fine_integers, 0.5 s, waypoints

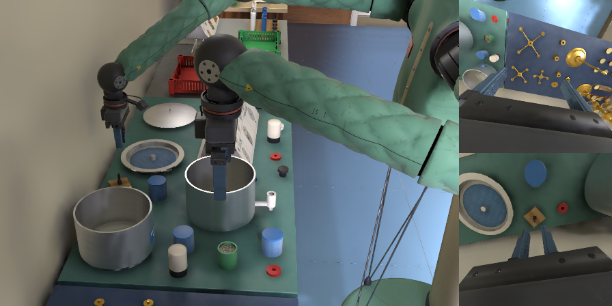R 975 -29 178, -1 0 -100, 0 100 0, 24. L 616 619 501, 0 0 -100, 0 100 0, 110. Base. Camera 551 1469 1058, 5 -85 -52, -100 -6 0
97541,-2901,17844,23,-31317,-35,2406,61597,61909,50094,6,-31392,-1,11000,0,0,0

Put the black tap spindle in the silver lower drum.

99643,-3555,8015,5,-31393,8,2406,61568,62003,50102,5,-31396,1,11000,0,8,-2
